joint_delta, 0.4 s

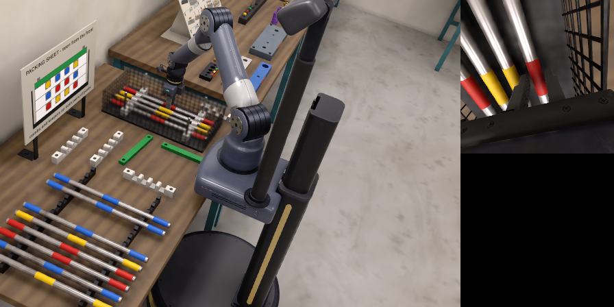R joints 36 59 80 0 40 -37, 463 -290 840, 1 0 -100, 1 -100 0, 27. Torso joints 573. Base. Camera -166 1386 2137, 14 -76 -64, -91 -35 21

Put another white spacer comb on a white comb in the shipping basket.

R521401528499571485500 B500500500
